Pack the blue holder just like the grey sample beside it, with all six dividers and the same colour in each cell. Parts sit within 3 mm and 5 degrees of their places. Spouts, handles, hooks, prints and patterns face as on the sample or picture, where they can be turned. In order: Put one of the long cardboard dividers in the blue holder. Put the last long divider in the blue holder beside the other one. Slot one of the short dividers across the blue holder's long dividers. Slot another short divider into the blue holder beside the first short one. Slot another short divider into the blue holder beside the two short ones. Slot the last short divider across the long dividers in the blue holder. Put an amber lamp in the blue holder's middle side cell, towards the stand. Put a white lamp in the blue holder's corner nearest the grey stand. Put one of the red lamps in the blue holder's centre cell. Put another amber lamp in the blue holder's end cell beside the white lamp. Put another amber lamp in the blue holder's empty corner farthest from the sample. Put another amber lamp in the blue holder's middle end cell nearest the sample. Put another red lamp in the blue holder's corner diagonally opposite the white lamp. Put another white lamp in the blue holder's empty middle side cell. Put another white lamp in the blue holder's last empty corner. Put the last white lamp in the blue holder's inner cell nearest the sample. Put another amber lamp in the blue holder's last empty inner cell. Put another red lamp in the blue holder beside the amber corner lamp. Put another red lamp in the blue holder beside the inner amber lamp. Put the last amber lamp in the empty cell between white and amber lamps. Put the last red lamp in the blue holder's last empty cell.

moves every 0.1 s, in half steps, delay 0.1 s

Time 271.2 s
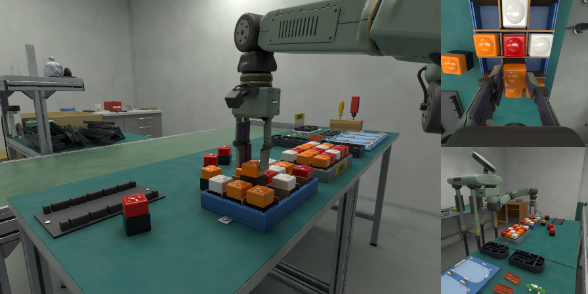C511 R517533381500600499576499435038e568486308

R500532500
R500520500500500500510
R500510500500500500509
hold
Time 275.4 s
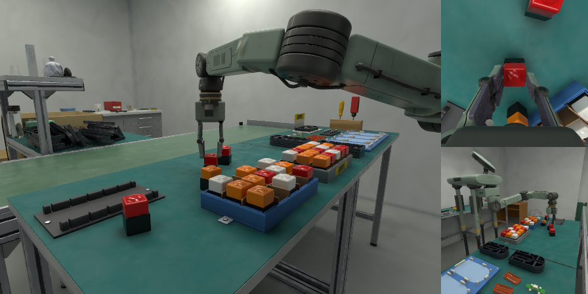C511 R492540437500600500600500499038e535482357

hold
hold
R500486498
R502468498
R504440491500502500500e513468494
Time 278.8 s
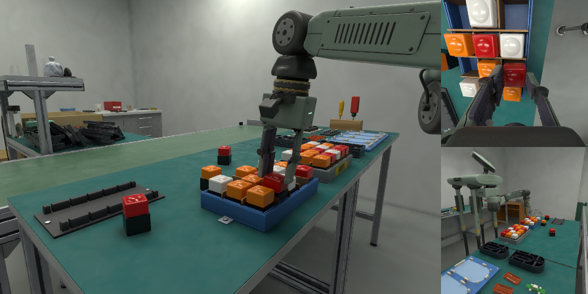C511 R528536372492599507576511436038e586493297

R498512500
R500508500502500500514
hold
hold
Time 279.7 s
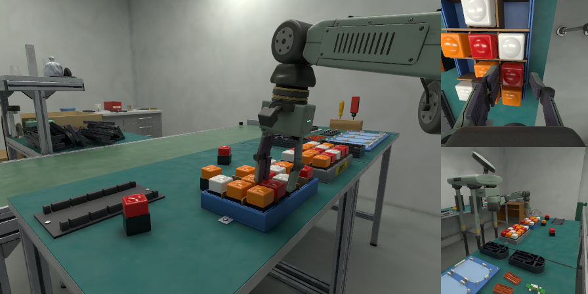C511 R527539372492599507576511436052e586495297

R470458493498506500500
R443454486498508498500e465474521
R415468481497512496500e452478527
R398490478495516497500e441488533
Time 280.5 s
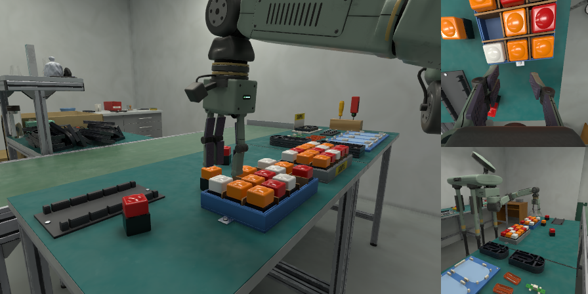C511 R499529366496600504565506425052e569489307

R389508473496518499500e437496556
R392510475494516499500
R400518475494516499500
R409528480496514501500
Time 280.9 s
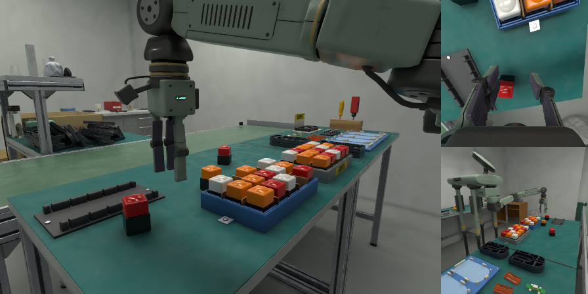C511 R475530360500600502555502417052e554488319

R441534486496510501500
R472528493
R489518496
hold
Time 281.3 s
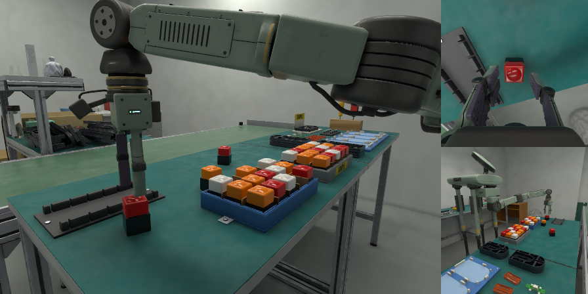C511 R462536358501600500549499413052e546491329

R500502500500500502500
hold
hold
R500508500
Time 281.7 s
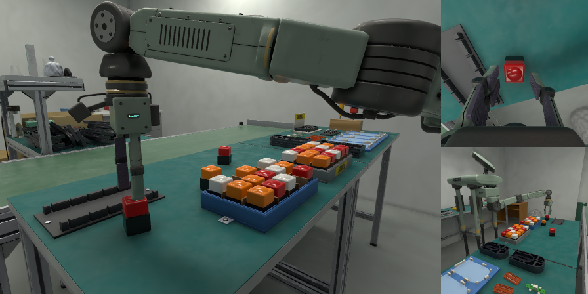C511 R462536357500600500549500413052e546492329

R500516500500498500500
R500520500
R500516500
R500508500
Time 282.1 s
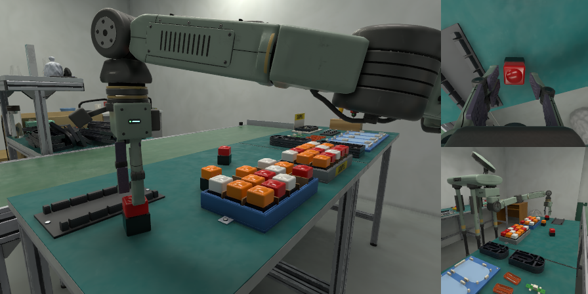C511 R462539357500600500550500413052e546493328

R500502500
R500500500500500502460
R500500500500500502460
R500500500500500500460e502492500
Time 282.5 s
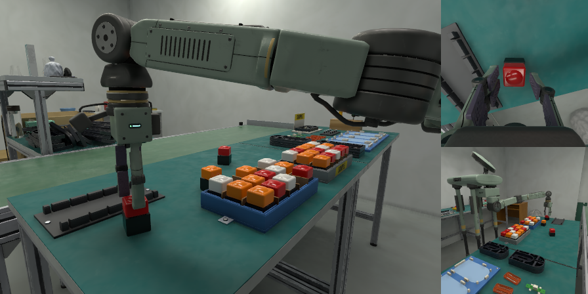C511 R462540357499600500550500413051e546494328

R500500500500500500460
R500500500500500500461
hold
hold
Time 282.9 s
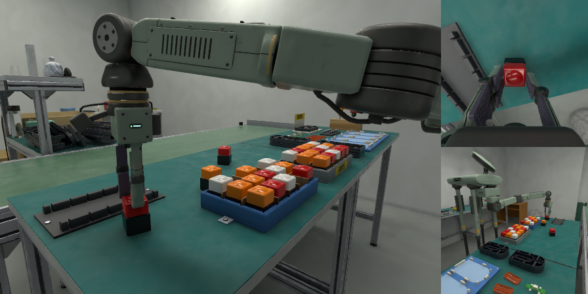C511 R462540357499600500550501413038e547493328

hold
hold
hold
R500486500
R500468502
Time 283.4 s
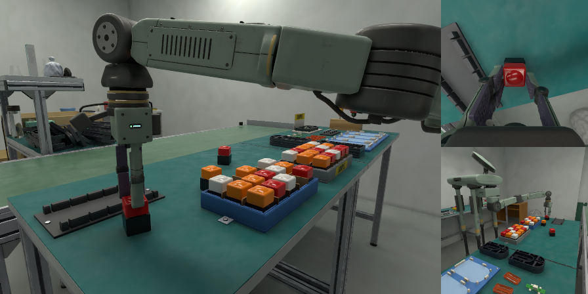C511 R462540357499600500550500413038e547493328

R507440505
R514418512500498498500
R531406523498494498500e507448507
R547412534497490496500e513448502
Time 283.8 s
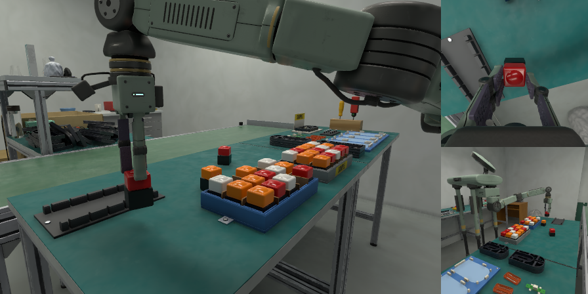C511 R464526359500600500551500414038e547488329

R565428547497484496500e521456490
R578450559497482494500e522470486
R587472566495480495500e520478484
R589486567497480492500e518484487
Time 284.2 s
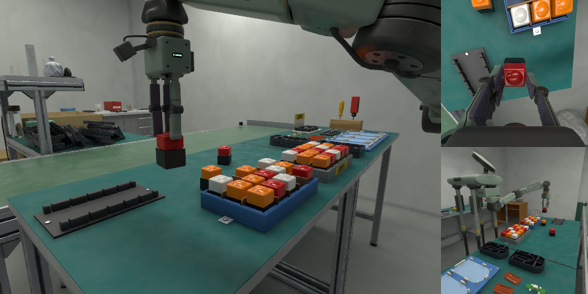C511 R478513370501600497560497420038e551479327

R589496567497480492500e514490489
R589502567497480494500e509488494
R590506569495478495500e506488499
R583514564495480495500e502492502
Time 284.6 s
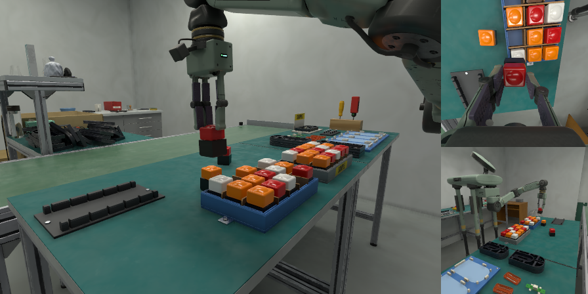C511 R497512384505600494571492430038e554475325

R550546540e497512496
R519574517501496496500e496530489
R502570502
R500546500
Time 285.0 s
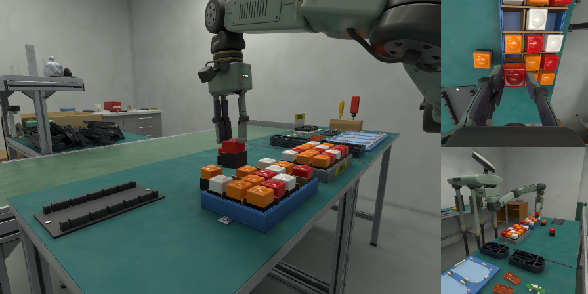C511 R506522391508599492576489436038e554477324

R500522500
hold
R500500500
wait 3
R500502498
R499508496498500500500
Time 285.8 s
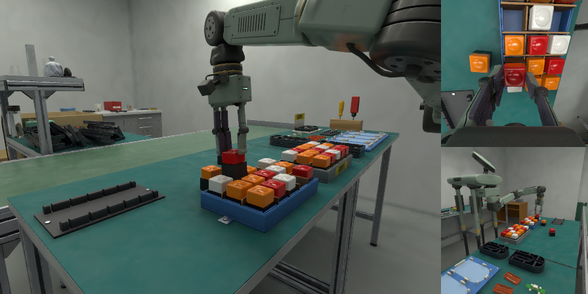C511 R506527391508599493576489436038e554481323

R499522496
R500534500
R500538500e501516494
R500534500e503510493
